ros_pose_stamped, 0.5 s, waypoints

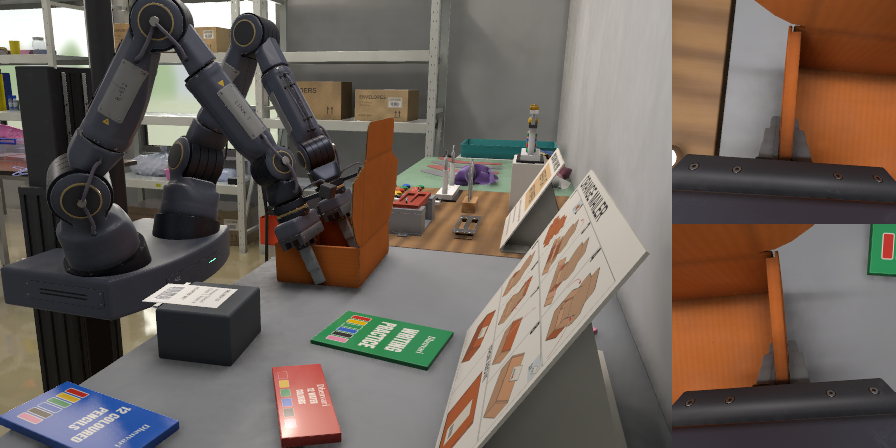R 490 -77 842, 42 0 -91, 0 -100 0, 9. L 488 169 841, 42 0 -91, 0 -100 0, 9. Base. Camera 837 -1051 1195, -30 92 -24, 95 31 1
right_pose: {position: {x: 0.4903, y: -0.0767, z: 0.8422}, orientation: {x: 0.977, y: 0.002, z: 0.213, w: 0.000}}
right_gripper: {position: 0.0088}
left_pose: {position: {x: 0.4877, y: 0.1686, z: 0.8412}, orientation: {x: 0.976, y: 0.002, z: 0.218, w: 0.000}}
left_gripper: {position: 0.0088}
base: {forward: 0.0000, left: 0.0000, turn_left: 0.000}

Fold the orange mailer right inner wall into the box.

right_pose: {position: {x: 0.4932, y: -0.0035, z: 0.8413}, orientation: {x: 0.976, y: 0.020, z: 0.215, w: -0.003}}
right_gripper: {position: 0.0000}
left_pose: {position: {x: 0.4821, y: 0.2429, z: 0.8407}, orientation: {x: 0.976, y: 0.019, z: 0.219, w: -0.007}}
left_gripper: {position: 0.0000}
base: {forward: 0.0000, left: -0.0001, turn_left: 0.000}
